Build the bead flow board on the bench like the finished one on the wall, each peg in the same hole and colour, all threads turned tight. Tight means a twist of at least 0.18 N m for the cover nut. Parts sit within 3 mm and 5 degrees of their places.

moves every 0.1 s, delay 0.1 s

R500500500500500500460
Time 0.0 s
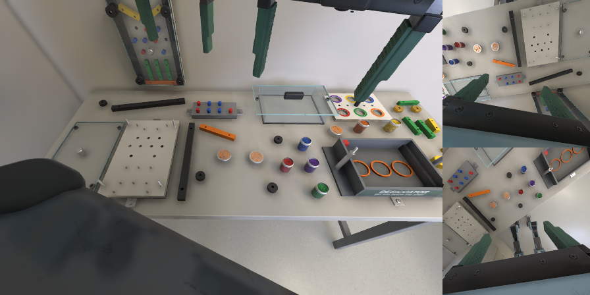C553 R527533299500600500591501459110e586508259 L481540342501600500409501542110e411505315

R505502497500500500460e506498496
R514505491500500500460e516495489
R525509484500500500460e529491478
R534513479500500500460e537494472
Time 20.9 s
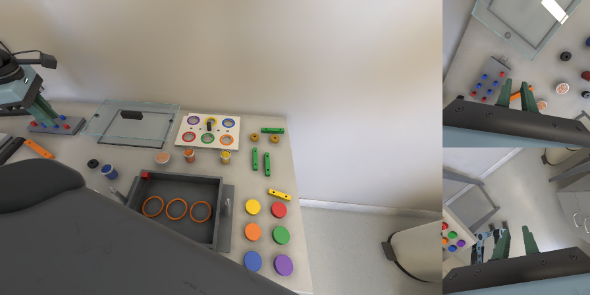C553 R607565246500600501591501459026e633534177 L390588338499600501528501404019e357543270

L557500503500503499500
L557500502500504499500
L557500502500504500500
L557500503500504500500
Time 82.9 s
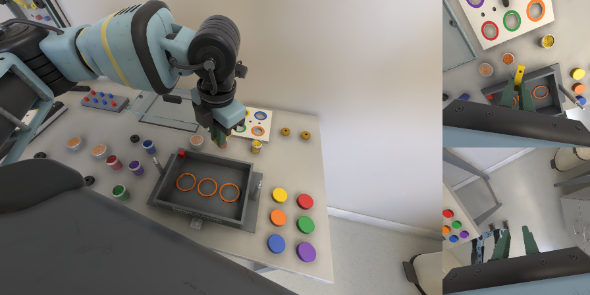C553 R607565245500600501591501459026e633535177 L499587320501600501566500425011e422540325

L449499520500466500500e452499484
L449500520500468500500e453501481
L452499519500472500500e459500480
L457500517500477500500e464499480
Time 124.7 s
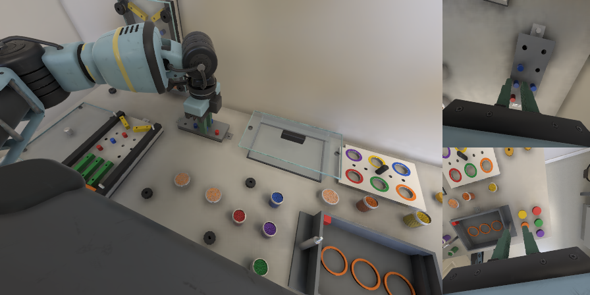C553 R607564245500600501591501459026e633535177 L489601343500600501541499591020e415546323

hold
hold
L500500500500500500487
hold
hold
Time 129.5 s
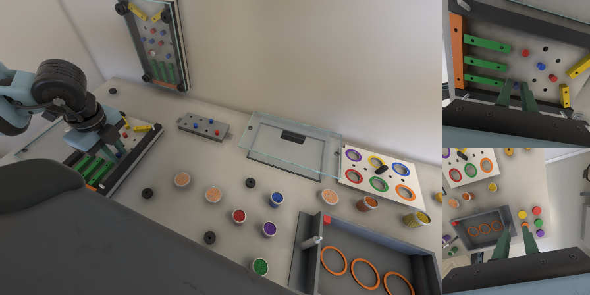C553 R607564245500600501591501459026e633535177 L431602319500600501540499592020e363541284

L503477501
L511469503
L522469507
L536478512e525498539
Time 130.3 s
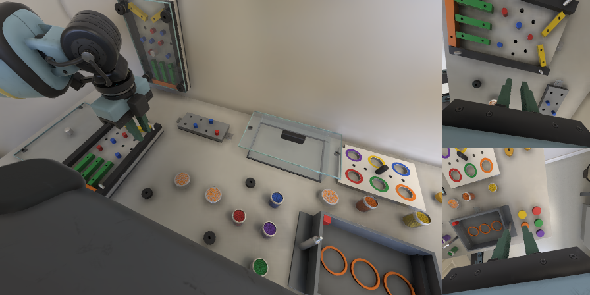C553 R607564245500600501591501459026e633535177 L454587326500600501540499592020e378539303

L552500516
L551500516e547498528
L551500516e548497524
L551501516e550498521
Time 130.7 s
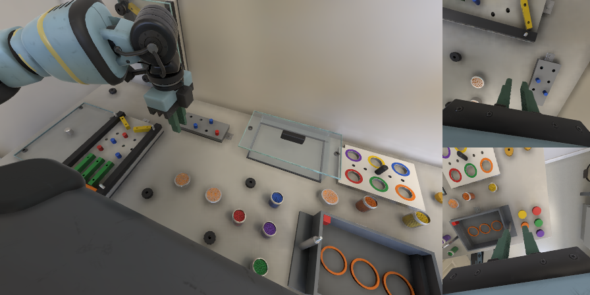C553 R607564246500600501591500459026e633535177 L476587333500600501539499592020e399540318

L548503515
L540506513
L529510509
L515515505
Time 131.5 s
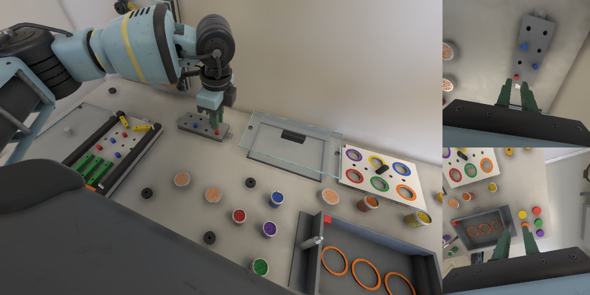C553 R607564245500600501591501459026e633535177 L498592339501600501540499592020e422542325

hold
L500511500500501500500
L500521500500502500500
L500523500
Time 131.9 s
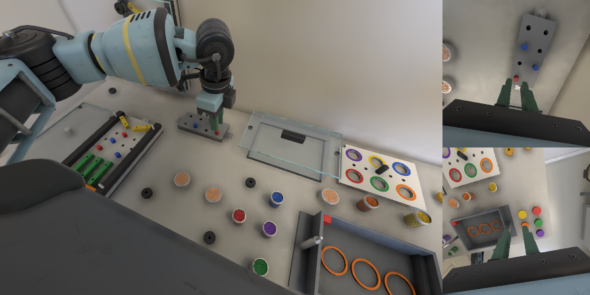C553 R607564245500600501591501459026e633535177 L498596339501600501540499591020e422543325

L500517500
L500509500
hold
hold
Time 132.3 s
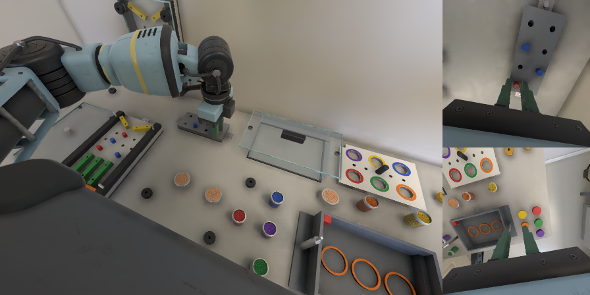C553 R607564245500600501591501459026e633535177 L498601339501600501541499591020e422546325

L500500500500500500487
hold
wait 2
L500499500
L500491500
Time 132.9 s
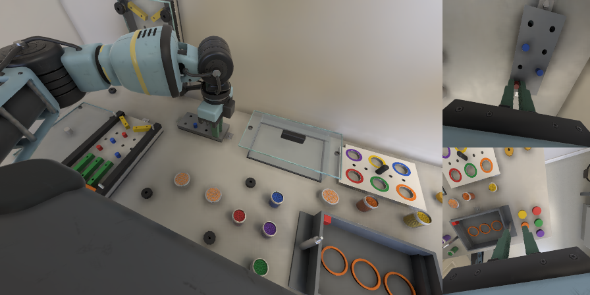C553 R607564245500600501591501459026e633535177 L498601339501600501541499591011e422546325

L500481500
L497469500
L492463499e493479499
L478467496
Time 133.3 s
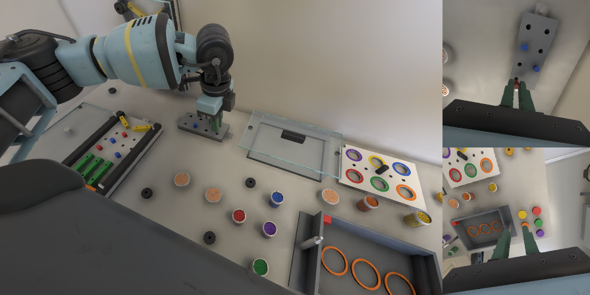C553 R607564245500600501591501459026e633535177 L497594339501600501541499591011e421543325

L463477493
L452489492
L449495491
L449499491
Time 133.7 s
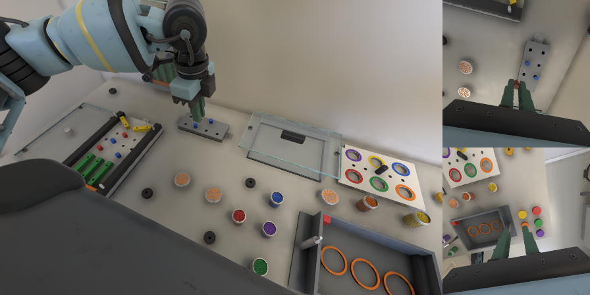C553 R607564245500600501591501459026e633535177 L483584337501600501541498591011e408538322

L449500491
L449501491499499501500
L449500491
L449500491
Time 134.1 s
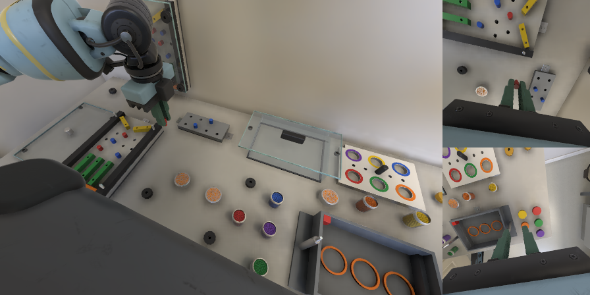C553 R607564245500600501591501459026e633535177 L464584334501600501541499591011e388539311

L450501491
L451506492
L456512493500499500500
L470521495
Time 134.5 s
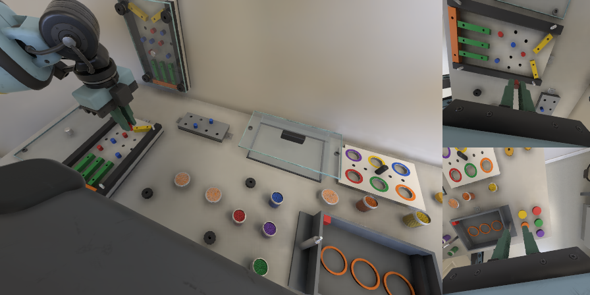C553 R607564245500600501591501459026e633535177 L442584330500600501540499592011e371539296

L484527497
L494525499
L499518500
L500509500
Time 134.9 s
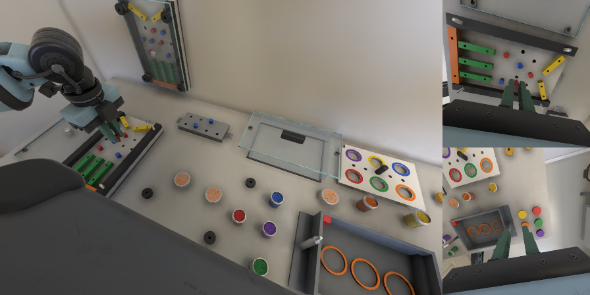C553 R607564245500600501591501459026e633535177 L431595328500600501540499592011e365540288

hold
hold
L501500500
hold
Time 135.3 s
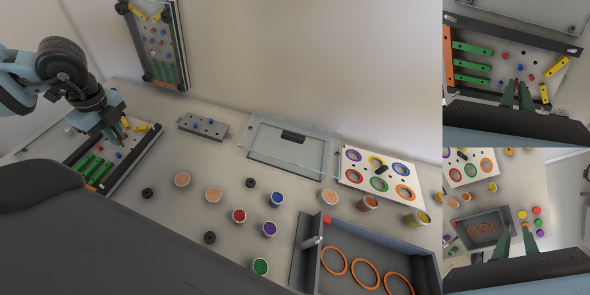C553 R607564245500600501591501459026e633535177 L431597328500600501540499592011e365541288

L500502500
L500504501
L500504501
L500504500
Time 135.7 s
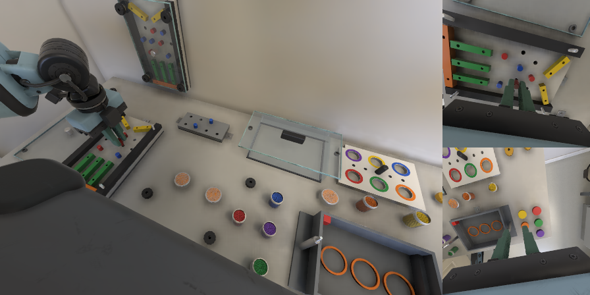C553 R607564245500600501591501459026e633535177 L431598329500600501540499592011e366541288

L500505500
L500505500
L500505500
L500504500
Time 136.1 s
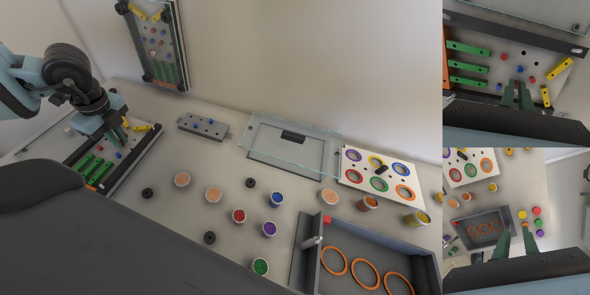C553 R607564245500600501591501459026e633535177 L431600329500600501540499592011e366541288

L500504500
L500505500
hold
hold
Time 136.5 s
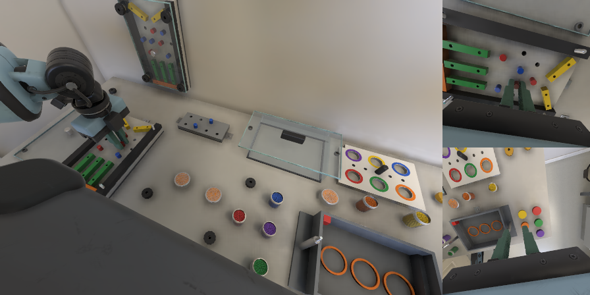C553 R607564245500600501591501459026e633535177 L431601329500600501540499592011e366541288

L500502500500500500510
L500502500500500500509
L500501500
hold
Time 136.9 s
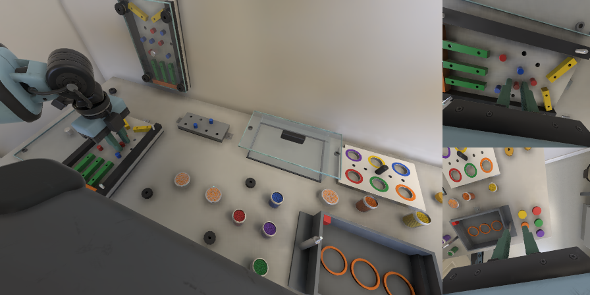C553 R607564245500600501591501459026e633535177 L431602329500600501540499592020e366541288

L500498500
L500490500
L501481501
L507472502
L515468505
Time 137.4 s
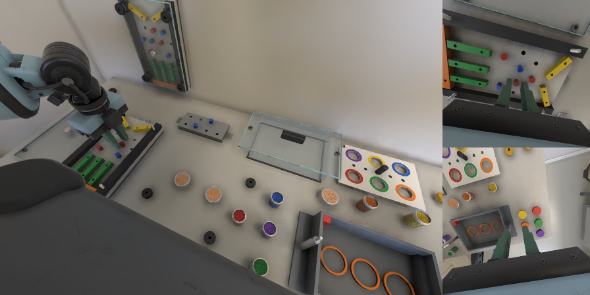C553 R607564245500600501591501459026e633535177 L431598329500600501540499592020e366541288

L528475511e519496528
L540485515e529495537
L547493517
L548498518
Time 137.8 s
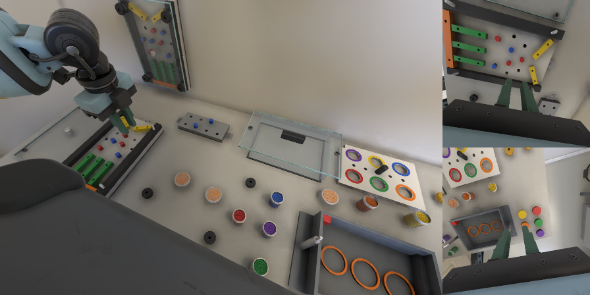C553 R607564245500600501591500459026e633535177 L442587333500600501540499592020e374539299

L548500518
L548500517
L547501517
L545502516
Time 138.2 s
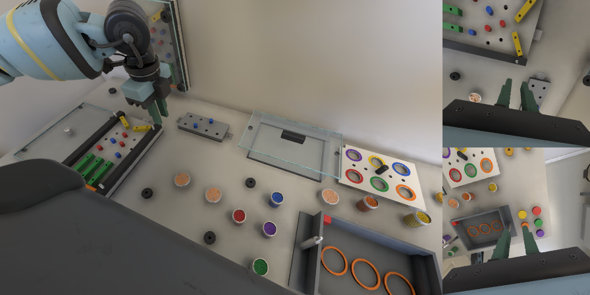C553 R607564245500600501591500459026e633535177 L463587340500600500540499592020e391539314

L539506514
L530510511
L516513506
L505514502
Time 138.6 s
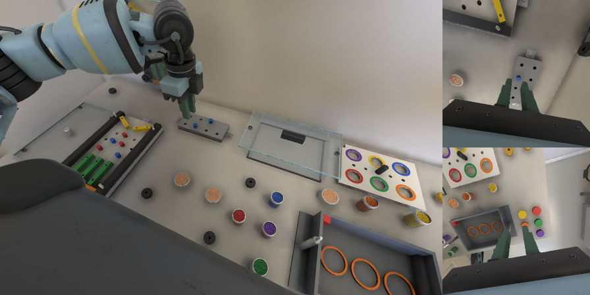C553 R607564245500600501591501459026e633535177 L479589346500600500539500592020e407541321

L500509500
hold
L500500500
hold
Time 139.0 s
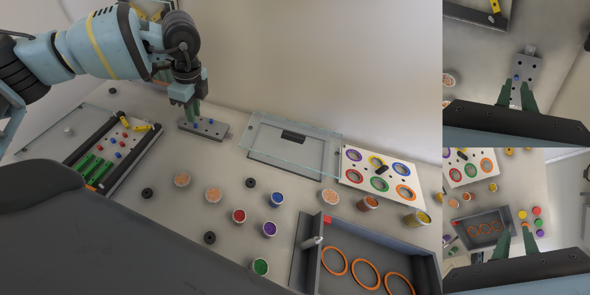C553 R607564245500600501591501459026e633535177 L481593346501600501539499592020e408542322

L500502500
L500511500500501500500
L500520500500502500500
L500522500
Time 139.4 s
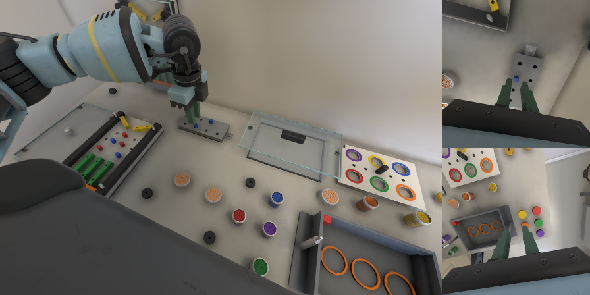C553 R607564245500600501591501459026e633535177 L481596346501600501540499591020e408543322

L500517500
L500509500e500499500
Le500497500
hold
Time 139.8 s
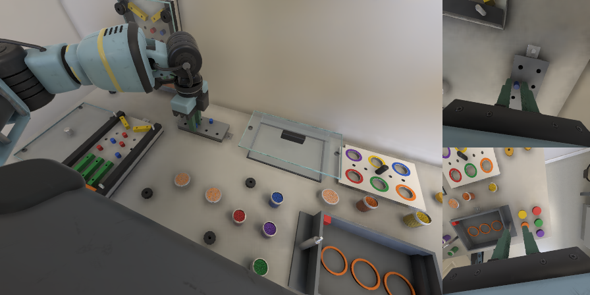C553 R607564245500600501591501459026e633535177 L481602346500600500541499591020e408546321

L500501500
hold
hold
L500499500500500500487
hold
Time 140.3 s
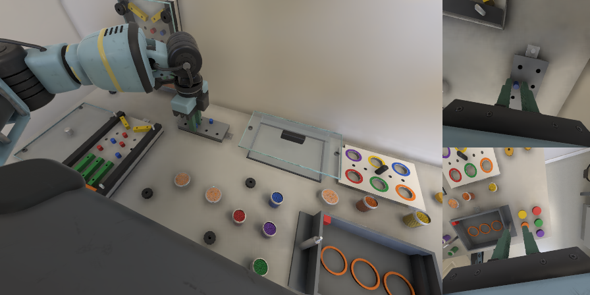C553 R607564245500600501591501459026e633535177 L481602347501600501541499591020e408546322

L500500500
hold
L500495500
L500486500
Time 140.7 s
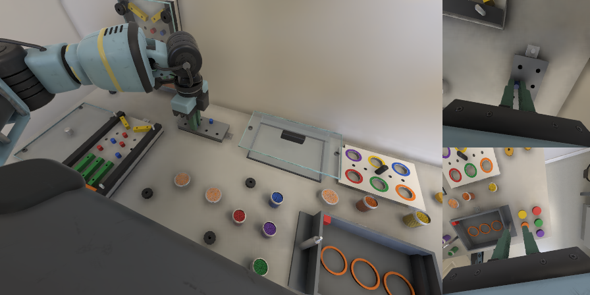C553 R607564245500600501591501459026e633535177 L481602347501600501541499591011e408546322

L499475500
L497466499
L486465496
L470471491
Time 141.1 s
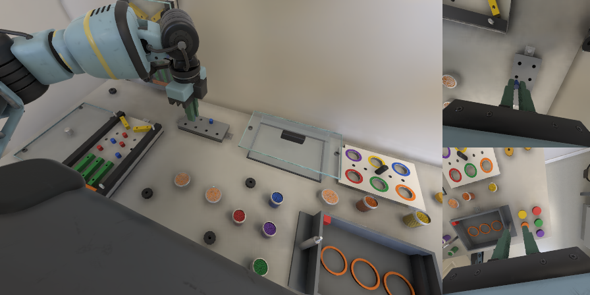C553 R607564245500600501591501459026e633535177 L480592346501600501541499591011e408542321

L457482487
L452492485
L451499485
L450500485499499500500
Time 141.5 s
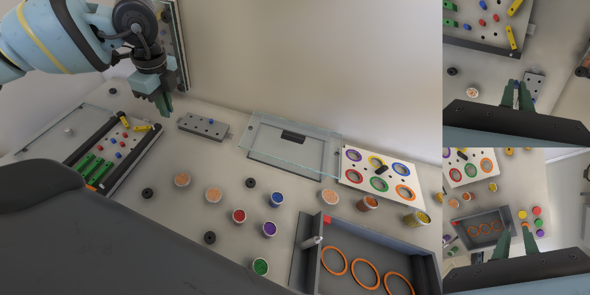C553 R607564245500600501591501459026e633535177 L462584341501600501541499591011e393539315

L451503485
L453509486
L463517489500500501500
L478525494
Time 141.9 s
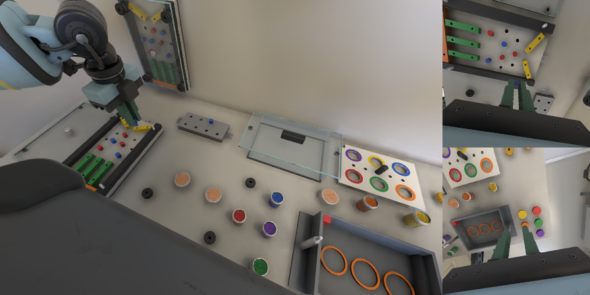C553 R607564245500600501591501459026e633535177 L441586335501600501540499592011e375540301

L491527497
L497522499
L500513500
L500506500
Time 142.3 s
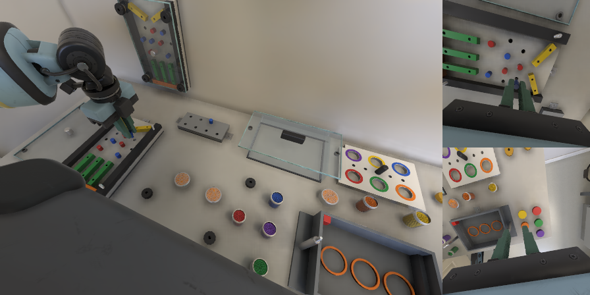C553 R607564245500600501591501459026e633535177 L437595334500600501540499592011e371542295

hold
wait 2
L501500501
L501502501
L500504500
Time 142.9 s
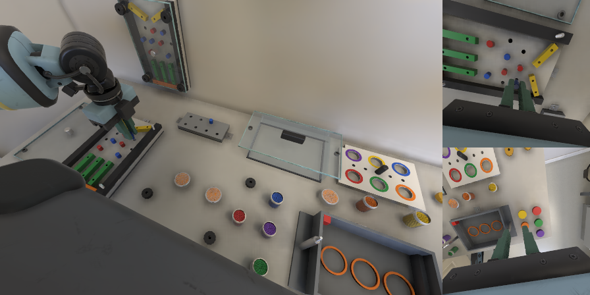C553 R607564245500600501591501459026e633535177 L437597334500600501540499592011e371542295

L500505500
L500505500
L500505500
L500505500
